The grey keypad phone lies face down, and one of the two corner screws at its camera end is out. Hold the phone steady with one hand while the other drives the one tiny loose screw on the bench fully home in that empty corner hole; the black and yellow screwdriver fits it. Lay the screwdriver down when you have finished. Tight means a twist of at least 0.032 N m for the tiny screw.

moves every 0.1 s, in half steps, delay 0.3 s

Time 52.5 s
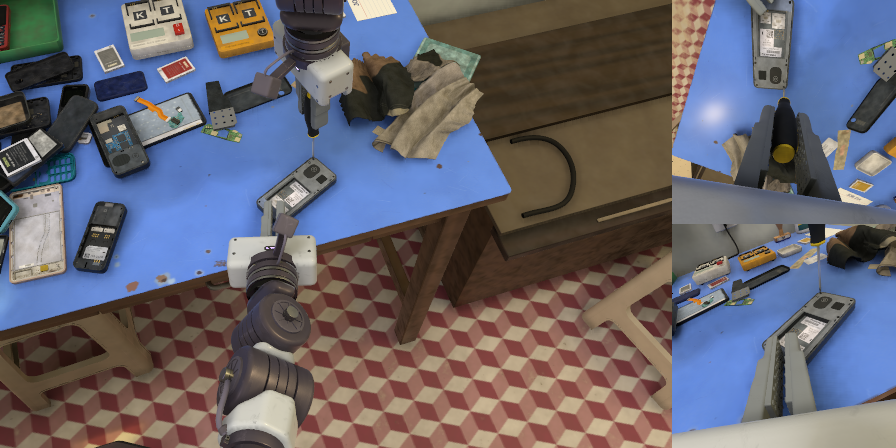C561 R484682362496530595600500505006e481634236 L498663380500600500444500583021e444569366

hold
hold
hold
hold
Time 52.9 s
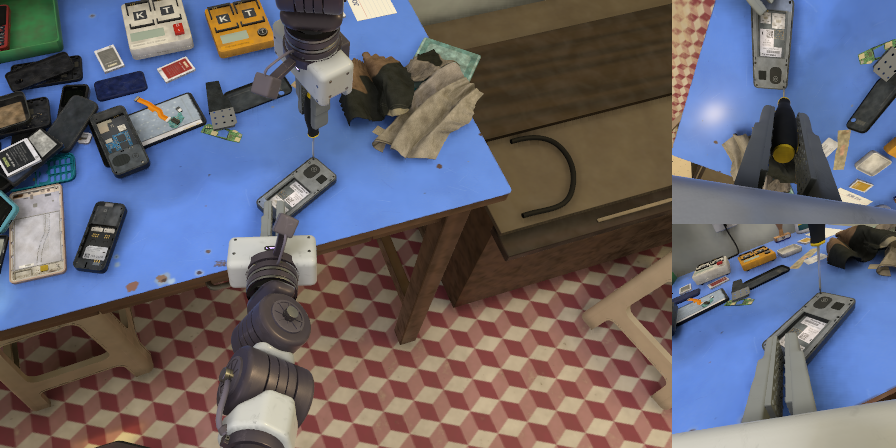C561 R484682362496530595600500505006e481634236 L498663380500600500444500583021e444569366

L500500497
hold
L499500496
L497500497
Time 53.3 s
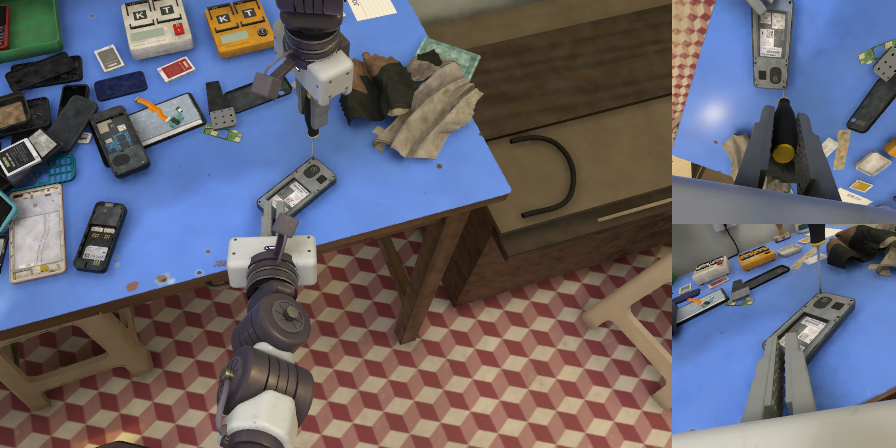C561 R484682362496530595600500505006e481634236 L498663380500600500444500583021e444569366

L499500498
L499500498
hold
L499502498
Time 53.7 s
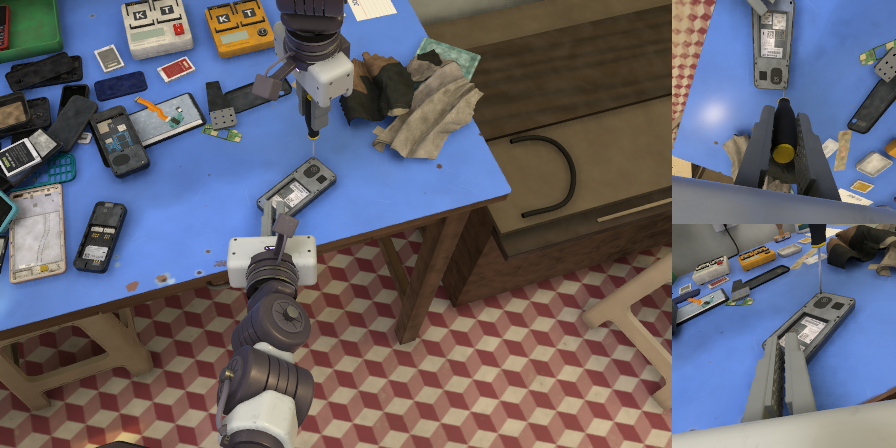C561 R484682362496530595600500505006e481634236 L498663380500600500444500583021e444569366

hold
L499504498500508500500
L499504498500544500500
L499504498500582500500
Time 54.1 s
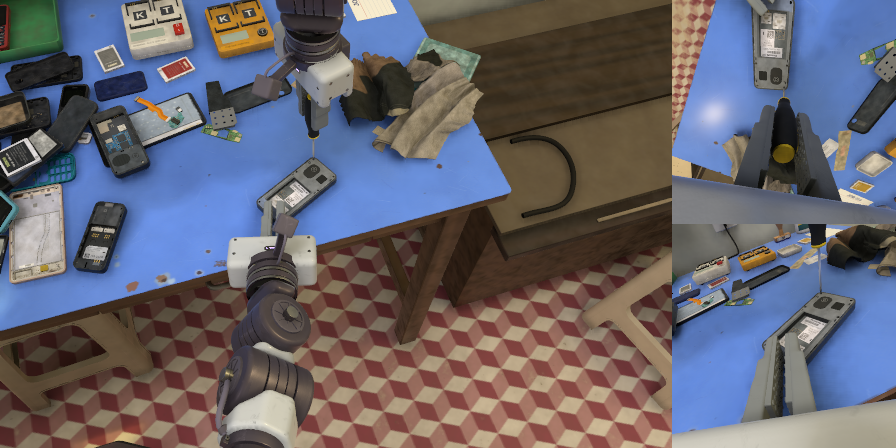C561 R484682362496530595600500505006e481634236 L498663380500600500444500583021e444569366

L499504498500600500500
L497504497500608500500
L497504497500608500500e504506499
L499504498500606500500
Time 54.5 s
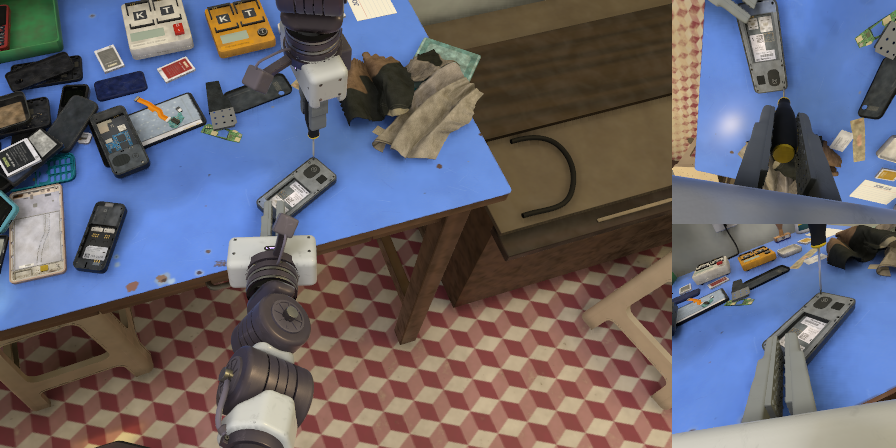C561 R484682362496530595600500505006e481634236 L498663380500600500480500598021e444568365

L497504500500608500500e506508498
L499504498502608499500
L499504498502606499500e500504500
L499502498500606500500
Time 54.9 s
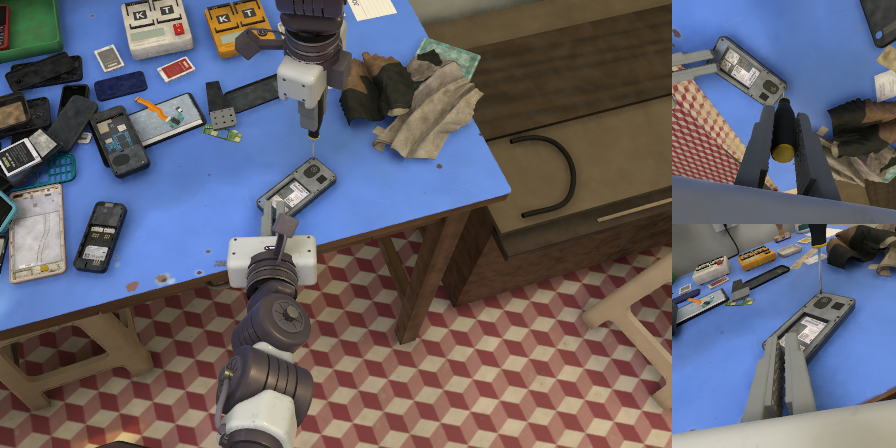C561 R484682362496530595600500505006e481633236 L498663380500600500554500584021e444567365

L499502498500608500500e507508496
L499502498500608500500
L499502498502606499500e504508499
L499502498502608499500
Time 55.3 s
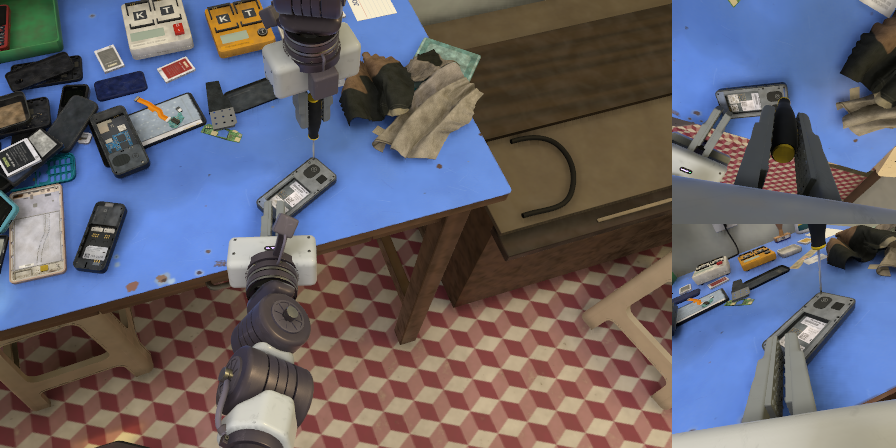C561 R484682362496530595600500505006e481634236 L498664380500600500598500521021e444567365

L499502498500608500500e502504499
L499502498500606500500e506512498
L499502498500606500500
L499502498500606500500e506504498
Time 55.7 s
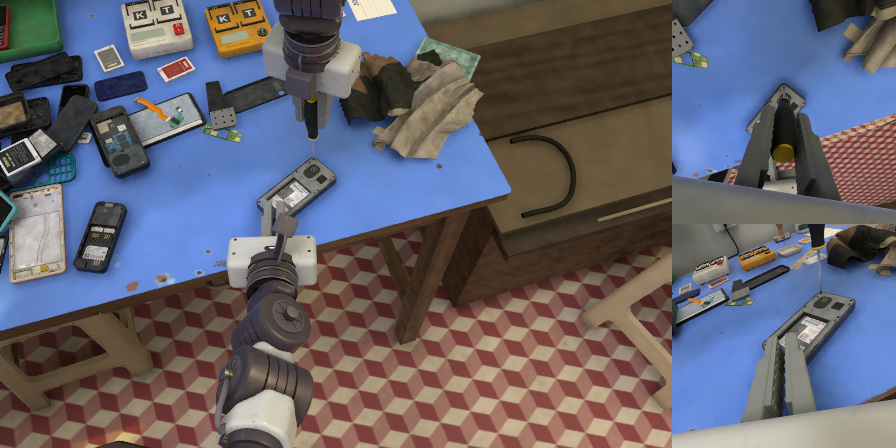C561 R484682362496530595600500505006e481634236 L498664380500600500585500447021e444567366

L499502498500606500500
L499502498500608500500e507506496
L499502498499608498500
L499502498499606498500e503502497
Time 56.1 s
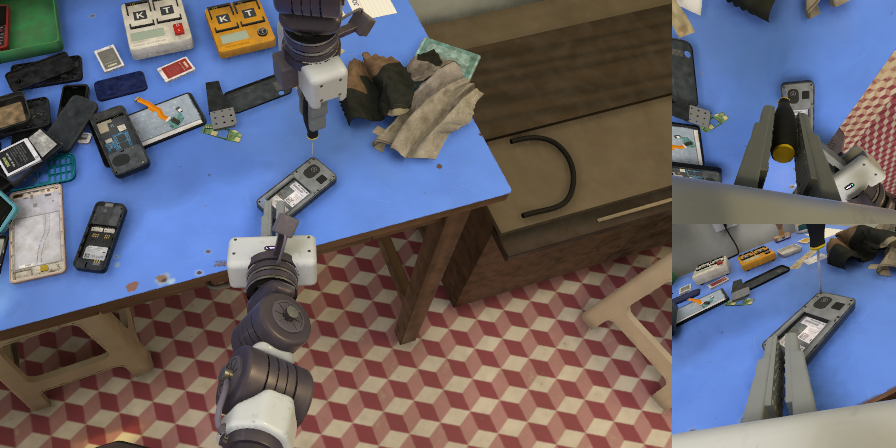C561 R484682362496530595600500505006e481633236 L498664380500600500523500403021e444567366

L499502498500606500500e507510496
L500502497500600500500
L500502497500562500500
L500502497500524500500
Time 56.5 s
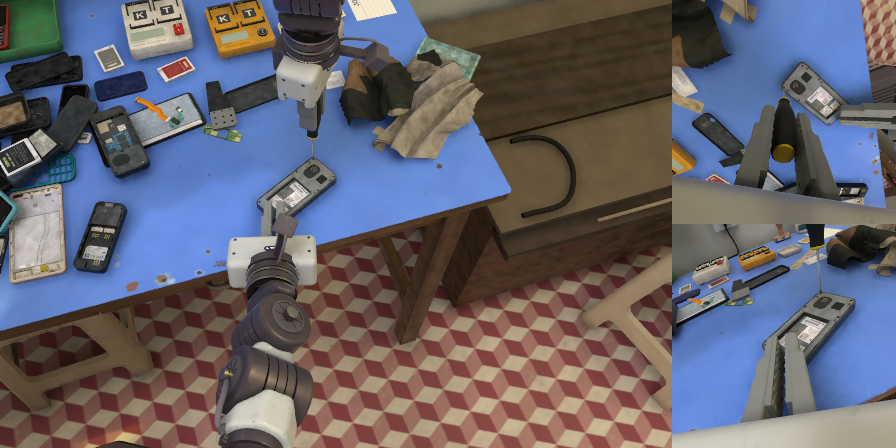C561 R484682362496530595600500505006e481634236 L498664380500600500440500420021e444567366

hold
hold
L499500498
L499496498499492498500
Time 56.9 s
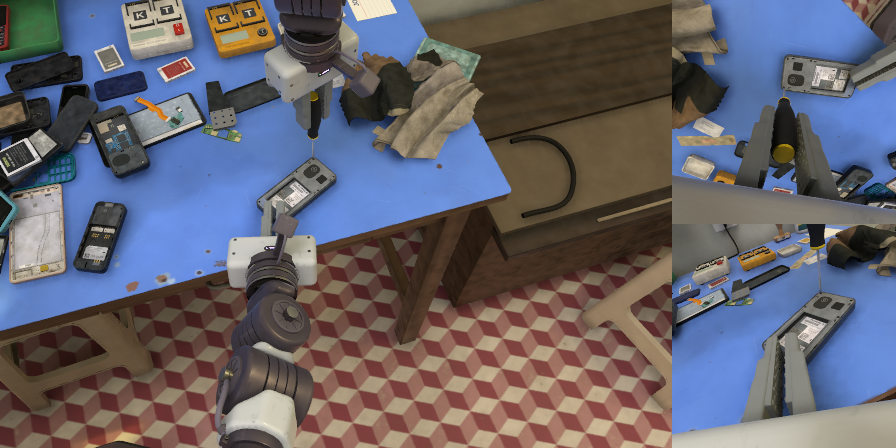C561 R484682362496530595600500505006e481634236 L498664380499600500420499440021e445567365

L499496498499454498500
L499496498500414500500
L499496498500392500500
L500496497500388500500
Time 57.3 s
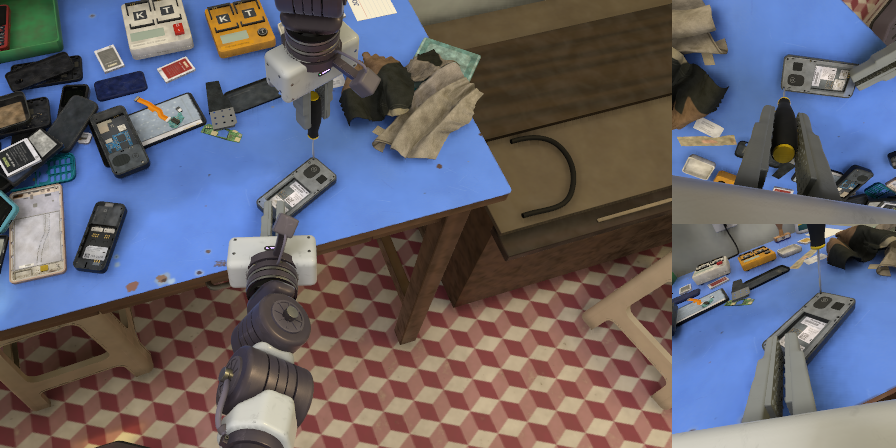C561 R484682362496530595600500505006e481634236 L498663380500600499429500430021e444567366

L497498497500388500500
L497498497501388502500e503512500
L499498498501388502500e506504498
L500498497500388500500e506502498
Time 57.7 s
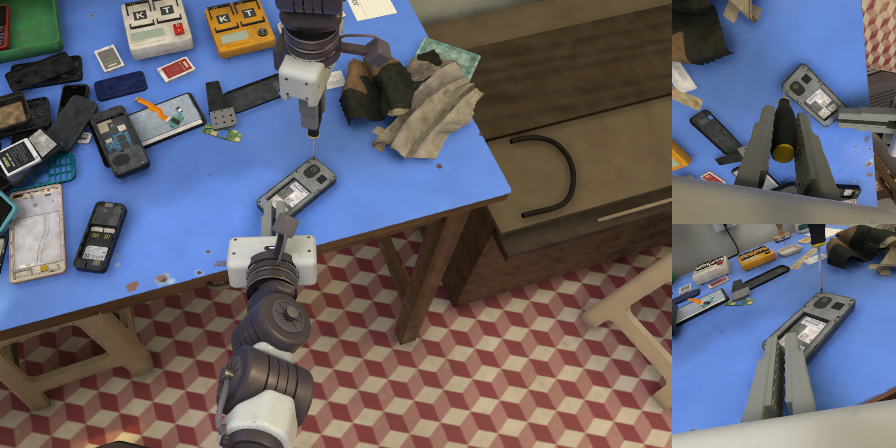C561 R484682362496530595600500505006e481634236 L498663380501600499490499400021e443571367

L500498497500388500500e504504499
L497500497500388500500e505498496
Re498504504 L497500497500388500500
L500496497500388500500e506502498
